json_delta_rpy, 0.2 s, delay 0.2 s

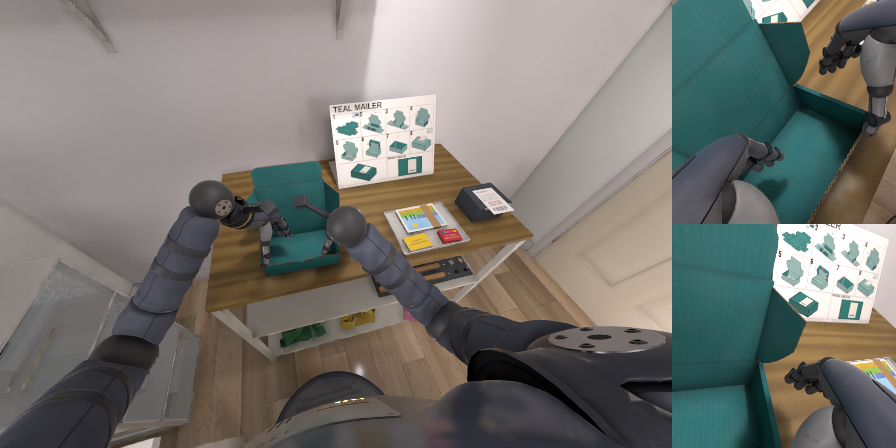R 496 -106 927, 17 24 -96, 80 -60 -1, 96, tips 15 -14 121, 21 106 124, 4 107 124, -13 109 121, -28 105 102. L 487 49 932, -31 -8 -95, -84 49 24, 96, tips 15 12 123, 21 -104 125, 4 -106 126, -13 -107 122, -28 -105 102. Base. Head -14 50. Camera 125 -19 1423, 62 -16 -77, -24 -97 0

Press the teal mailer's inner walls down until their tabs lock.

{"right": {"position": {"x": -12.1, "y": 3.8, "z": -1.5}, "rotation": {"roll": -1.5, "pitch": 4.6, "yaw": 16.0}, "grip": 0.84, "thumb": {"thumb_x": 0.0, "thumb_y": 1.6, "thumb_z": -0.1}, "index": {"index_x": 0.0, "index_y": -0.3, "index_z": -0.1}, "middle": {"middle_x": 0.0, "middle_y": -0.5, "middle_z": 0.0}}, "left": {"position": {"x": -5.4, "y": 18.5, "z": -1.5}, "rotation": {"roll": 0.8, "pitch": -2.0, "yaw": 11.1}}}
